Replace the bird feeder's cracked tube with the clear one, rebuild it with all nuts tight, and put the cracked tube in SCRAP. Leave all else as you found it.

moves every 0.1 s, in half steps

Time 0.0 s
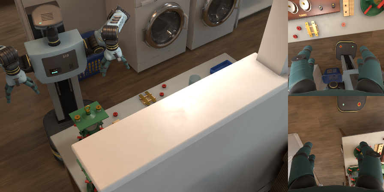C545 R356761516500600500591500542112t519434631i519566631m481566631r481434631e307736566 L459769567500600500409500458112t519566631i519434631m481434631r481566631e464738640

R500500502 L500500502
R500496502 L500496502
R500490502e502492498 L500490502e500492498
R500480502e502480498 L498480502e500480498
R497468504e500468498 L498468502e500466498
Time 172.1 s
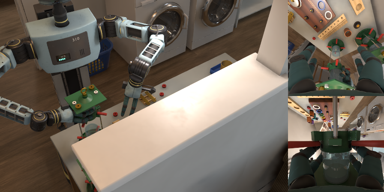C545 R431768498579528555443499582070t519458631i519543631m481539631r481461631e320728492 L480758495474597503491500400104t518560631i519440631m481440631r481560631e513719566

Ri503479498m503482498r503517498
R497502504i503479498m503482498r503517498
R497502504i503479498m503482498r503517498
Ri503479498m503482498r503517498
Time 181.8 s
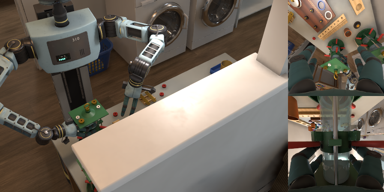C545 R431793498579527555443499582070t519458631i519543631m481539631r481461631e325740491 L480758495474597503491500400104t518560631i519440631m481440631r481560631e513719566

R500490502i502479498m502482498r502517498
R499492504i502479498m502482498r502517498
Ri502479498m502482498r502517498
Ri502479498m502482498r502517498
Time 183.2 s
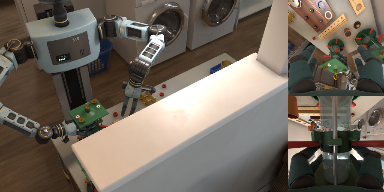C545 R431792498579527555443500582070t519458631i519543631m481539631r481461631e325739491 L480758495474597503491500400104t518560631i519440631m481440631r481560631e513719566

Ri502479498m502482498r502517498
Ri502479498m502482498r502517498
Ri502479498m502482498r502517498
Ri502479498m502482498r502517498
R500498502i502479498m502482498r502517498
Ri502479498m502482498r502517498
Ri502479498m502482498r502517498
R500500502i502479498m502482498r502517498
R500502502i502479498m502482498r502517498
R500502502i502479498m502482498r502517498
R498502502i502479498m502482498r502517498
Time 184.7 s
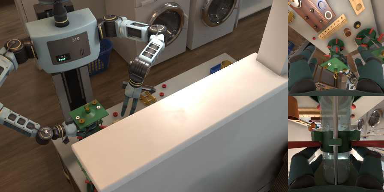C545 R431793498579527555443500582070t519458631i519543631m481539631r481461631e325740491 L480758495474597503491500400104t518560631i519440631m481440631r481560631e513719566

Ri502479498m502482498r502517498
Ri502479498m502482498r502517498
Ri502479498m502482498r502517498
R500498502i502479498m502482498r502517498
Ri502479498m502482498r502517498
Ri502479498m502482498r502517498
Ri502479498m502482498r502517498
Ri502479498m502482498r502517498
R499500504i502479498m502482498r502517498
R500502502502500500500i502479498m502482498r502517498
R500504502i502479498m502482498r502517498
R500504502i502479498m502482498r502517498
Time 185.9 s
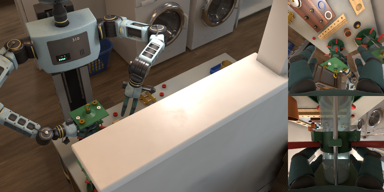C545 R431794498579527555443499582070t519458631i519543631m481539631r481461631e326740491 L479758495474597503491500400104t518560631i519440631m481440631r481560631e513719566

Ri502479498m502482498r502517498
R500502502i502479498m502482498r502517498
Ri502479498m502482498r502517498
Ri502479498m502482498r502517498
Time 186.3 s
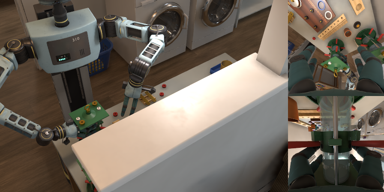C545 R431795498579527555443499582070t519458631i519543631m481539631r481461631e326741491 L480758495474597503491500400104t518560631i519440631m481440631r481560631e513719566

Ri502479498m502482498r502517498
Ri502479498m502482498r502517498
Ri502479498m502482498r502517498
Ri502479498m502482498r502517498
Ri502479498m502482498r502517498
Ri502479498m502482498r502517498
R497500504i502479498m502482498r502517498
R497502504i502479498m502482498r502517498
R497504504i502479498m502482498r502517498
R498502502498500500500i502479498m502482498r502517498
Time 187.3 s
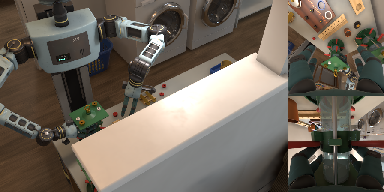C545 R431795498579527555443499582070t519458631i519543631m481539631r481461631e326741491 L480758495474597503491500400104t518560631i519440631m481440631r481560631e513719566

Ri502479498m502482498r502517498
Ri502479498m502482498r502517498
Ri502479498m502482498r502517498
Ri502479498m502482498r502517498
Ri502479498m502482498r502517498
Ri502479498m502482498r502517498
Ri502479498m502482498r502517498
Ri502479498m502482498r502517498
Ri502481498m502483498r502516498 L494498501498496500500t500491500i500507500m500507500r500493500
Rt500512499i502482498m502484498r502515498 L478498496498484498500t500488500i500511500m500511500r500489500
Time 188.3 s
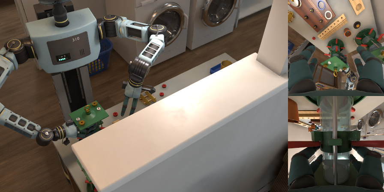C545 R431796498579527555443500582070t519458631i519544631m481539631r481461631e326741491 L479758494474597502493500400096t518556631i519443632m481443632r481557632e513719566

Ri502482499m502484499r502515499 L457498490499466494500t500488500i500511500m500511500r500489500
Ri502482499m502485499r502514499 L426500482502442490500t500488500i500510499m500510499r500490499
Rt500511500i502482499m502485499r502514499 L399500474502422488500t500488500i500511499m500510499r500490499e466472463
Ri502482499m502485499r502514499 L384500469505408487500t500488500i500511500m500511500r500489500
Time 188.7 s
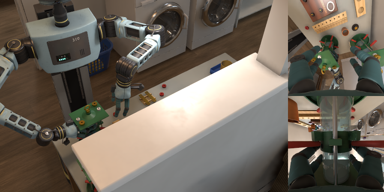C545 R431796498579527555443500582070t519458631i519544631m481539631r481461631e326741491 L467759491481598495527500404068t518540631i519456631m481455631r481544631e510717563

Ri502482499m502485499r502514499 L380498467505402487500t500488500i500512500m500512500r500488500
Ri502483499m502485499r502514499 L382498467507400487500t500488500i500512500m500512500r500488500
Ri502483499m502485499r502514499 L384498468509400487500t500493500i500512500m500512500r500488500
Ri502483499m502485499r502514499 L386498470512400490500t500495500i500511500m500511500r500489500
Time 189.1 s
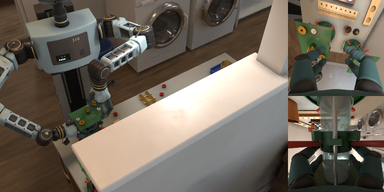C545 R431796498579527555443500582070t519458631i519544631m481539631r481461631e326741491 L447759485493599492576500435042t518528631i519469631m481469631r481531631e498711553

Ri502483499m502485498r502514499 L388500470512402492500t500497500i500505500m500505500r500495500
Ri502483499m502485498r502514499 L393504473513406494500t500499500i500501500
Rt499511499i502483499m502485498r502514499 L406512478511416496500t500495499i500506499m500506499r500494499
Ri502483499m502486499r502514499 L434530485509438498500t500498500i500502500m500502500r500498500
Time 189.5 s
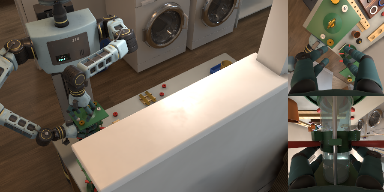C545 R431796498579527555443500582070t519457631i519544631m481539631r481461631e326741491 L429760480500600499598500483033t518524631i519475631m481475631r481525631e478708542

Ri502483499m503486499r503514499 L460548494504460499500t500494499i500508498m500508498r500492498
Ri502483499m502486499r502514499 L484556499t500501500i500499500m500499500r500501500
Ri502483499m502486499r502514499 L495552503m500499500r500501500
Ri502483499m502485499r502514499 L499534504i500497501
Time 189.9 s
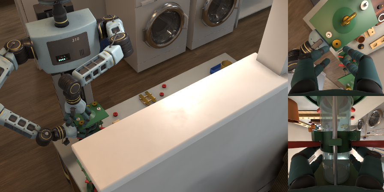C545 R431796498579527555443500582070t519458631i519544631m481539631r481461631e326741491 L426769479500600500600500495032t518524631i519476631m481476631r481524631e473712540

Ri502483499m502485499r502514499
Ri502483499m502485499r502514499 L502504502
Ri502483499m502485499r502514499
Ri502483499m502485499r502514499
Ri502483499m502485499r502514499
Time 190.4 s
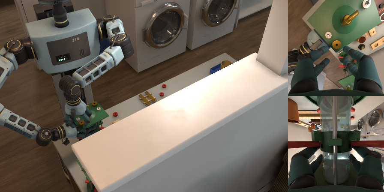C545 R431796498579527555443500582070t519458631i519544631m481539631r481461631e326741491 L426770479500600500600500495033t518524631i519475631m481475631r481525631e473713540

Ri502483499m502485499r502514499
Ri502483499m502485499r502514499
Ri502483499m502485499r502514499
Ri502483499m502485498r502514499
Ri502483499m502485498r502514499
Ri502483499m502485498r502514499
R502500502i502483499m502486499r502514499 L503500505
Ri502483499m502486499r502514499
Ri502483499m502486499r502514499
Ri502483499m502485499r502514499 L501498504
Ri502483499m502485499r502514499
Ri502483499m502485499r502514499
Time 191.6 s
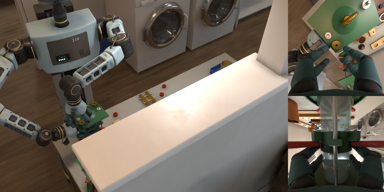C545 R431796498579527555443500582070t519458631i519544631m481540632r481461631e326741491 L426770479500600500600500495033t518525631i519475631m481475631r481525631e474713540

Ri502483499m502485499r502514499
Ri502483499m502485498r502514499 L503508505
Ri502483499m502485498r502514499 L505522507
Ri502483499m502485498r502514499 L505530507
Ri502483499m502485499r502514499 L503530505t500498500i500502500m500501500r500499500
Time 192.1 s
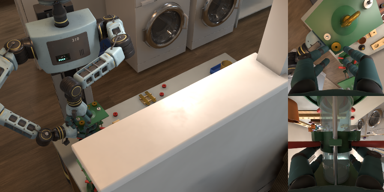C545 R431796498579527555443500582070t519458631i519544631m481539631r481461631e326741491 L426773480500600500600500495033t518525631i519475631m481475631r481525631e474714540

Ri502483499m502485499r502514499 L501520504t500496500i500505500m500504500r500496500
Ri502483499m502485499r502514499 L502512502i500505500
Ri502483499m502485499r502513499 Lt500496500i500505500m500504500r500496500
Ri502483499m502485499r502513499 L502500502500498502500t500496500i500505500m500504500r500496500
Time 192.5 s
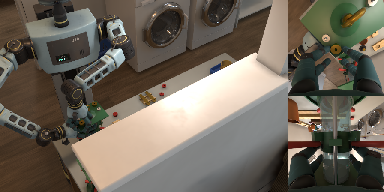C545 R431796498579527555443500582070t518458631i519544631m481540631r481461631e326741491 L426776480500600500600500495025t518520631i519479631m481479631r481521631e475715539

Ri502483499m502485499r502513499 Lm500504500r500496500
Ri502483499m502485499r502514499 Lt500497499i500507498m500506499r500494499
Ri502483499m502485499r502514499 Lt500491497i500516494m500514495r500486495
Ri502483499m502485499r502513499 Lt500485494i500524489m500521491r500479491
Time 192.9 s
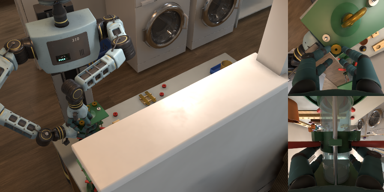C545 R431796498579527555443500582070t518458631i519544631m481540631r481461631e326741491 L426776480500600500600500496020t518518631i519482631m481486630r481514630e475715539

Ri502483499m502485498r502513499
Ri502483499m502485498r502513499 Lt500484494i500524490
Ri502483499m502485499r502514499 Li500522490m500508496r500492496
Ri502483499m502485499r502514499 Lt500486495i500521491m500507497r500493497
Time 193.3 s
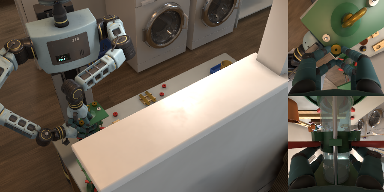C545 R431796498579527555443500582070t518458631i519544631m481539631r481461631e326741491 L426776480500600500600500496018t518517630i519483631m481494626r481506626e475715539

Ri502483499m502485499r502513499 L501496504t500488496i500520492m500506498r500494498
Ri502483499m502485499r502513499 L501484504i500519492m500505498r500495498
Ri502483499m502485499r502513499 L501472506500498500500t501489497i500518494m500504499r500496499
Ri502483499m502485499r502514499 L496468511500492500500t501490497i500516494m500502499r500498499
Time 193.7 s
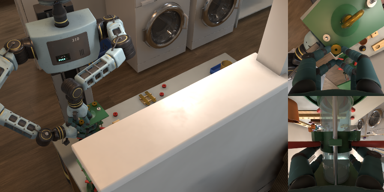C545 R431796498579527555443500582070t518458631i519544631m481540631r481461631e326741491 L426774480500600500600500496019t518517630i519483631m481494627r481506627e475714540

Ri502483499m502485498r502514499 L488472520500484500500t500491497i500514495m500501500r500499500
Ri502483499m502485498r502513499 L482484531500476500500t500493498i500511496m500498501r500502501
Ri502483499m502485499r502513499 L479494537500474500500t500495499i500509498m500495502r500505502
Ri502483499m502485499r502514499 L482500531500478500500t500497499i500507498m500494502r500506502
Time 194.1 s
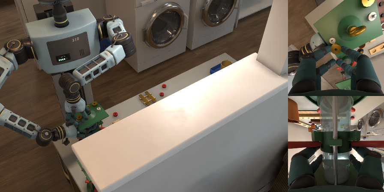C545 R431796498579527555443500582070t518458631i519544631m481539631r481461631e326741491 L424771484500600500600500507019t519518631i519482631m481492628r481508628e476712541

Ri502483499m502485499r502514499 L488500522500486500500t500497499i500506498m500494502r500506502
Ri502483499m502485499r502513499 L496500511500492500500t500497499i500505498m500495501r500505501
Ri502483499m502485499r502513499 L499500506t500496499i500507498m500499500r500501500
Ri502483499m502485499r502513499 Lt500493498i500511496m500504498r500496498
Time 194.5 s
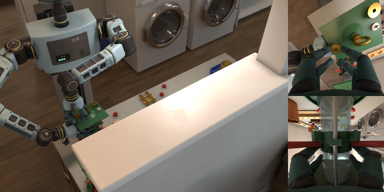C545 R431796498579527555443500582070t518458631i519544631m481540631r481461631e326741491 L422771486500600500599500514020t519518631i519482631m481486630r481514630e476711541

Ri502483499m502485498r502514499 Lt500490496i500516494m500510496r500490496
Ri502483499m502485498r502514499 Lt500488496i500518493m500511496r500489496
Ri502483499m502485498r502513499 Lt500490496i500517493m500507497r500493497
Ri502483499m502485499r502513499 Lt500491497i500516494m500502499r500498499
Ri502483499m502485499r502514499 Lt500494498i500512496m500498501r500502501
Ri502483499m502485499r502514499 L501502504i500511496m500497501r500503501
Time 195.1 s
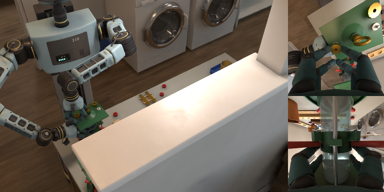C545 R431796498579527555443500582070t518458631i519544631m481540631r481461631e326741491 L422771486500600500599500514019t519517630i519482631m481493627r481507627e476711541

Ri502483499m502485499r502513499 L501506504
Ri502483499m502485499r502513499 L501510504m500499500r500501500
Ri502483499m502485499r502513499 L502510502t500492498i501514495m500502499r500498499
Ri502483499m502485499r502514499 L500508502t500491497i501516494m500505498r500495498
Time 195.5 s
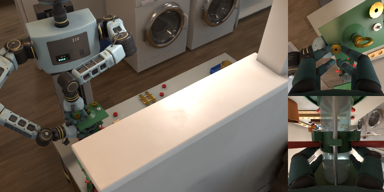C545 R431796498579527555443500582070t518458631i519544631m481540631r481461631e326741491 L422773487500600500599500514019t519518631i519482631m481491628r481509628e476712541

Ri502483499m502485499r502514499 Li501516494m500504499r500496499
Ri502483499m502485498r502513499 Li501515495m500502500r500498500
Ri502483499m502485498r502513499 Lt500492497i501513495m500500501r500500501
Ri502483499m502485498r502513499 Lt500494498i501511496m500498501r500502501
Ri502483499m502485499r502514499 Lt500495499i501509497m500497501r500503501
Ri502483499m502485499r502514499 L500500502500514500500t500496499i501507498m500495501r500505501
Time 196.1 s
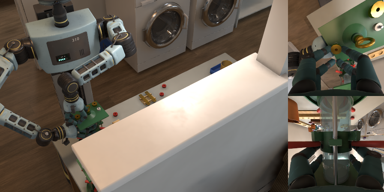C545 R431796498579527555443500582070t518458631i519544631m481540631r481461631e326741491 L422773486500600500599500514020t519518631i519483631m481491628r481509628e476712541

Ri502483499m502485499r502514499 L491500502500558500500i501507498m500496501r500504501
Ri502483499m502485499r502513499 L485500505500604500500t500494498i501508497m500499500r500501500
Ri502483499m502485499r502513499 L480500508500634500500t500491498i501513496m500504499r500496499
Ri502483499m502485499r502514499 L479500512500644500500t500489497i501517494m500508497r500492497
